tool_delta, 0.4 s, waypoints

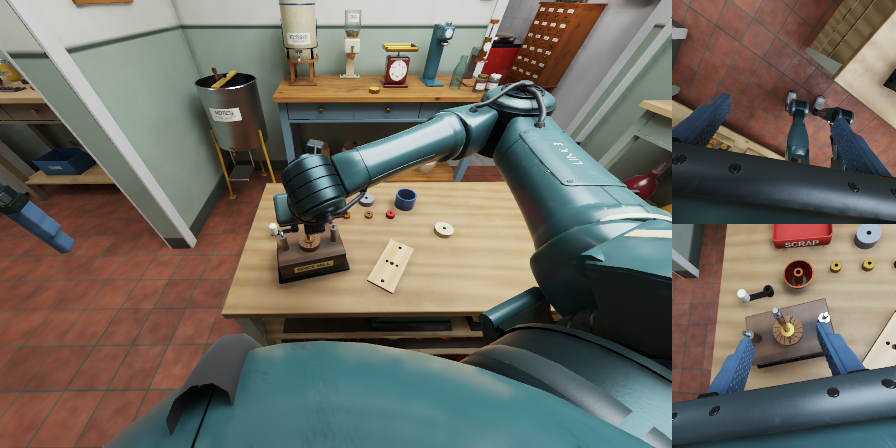R -56 322 336, -14 79 60, 97 0 23, 68. L -421 231 167, 0 100 0, 92 0 39, 110. Base. Head -23 46. Camera 530, 0 72 70, 100 0 0

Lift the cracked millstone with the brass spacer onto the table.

R457497556501500499500 L500500500 E500500
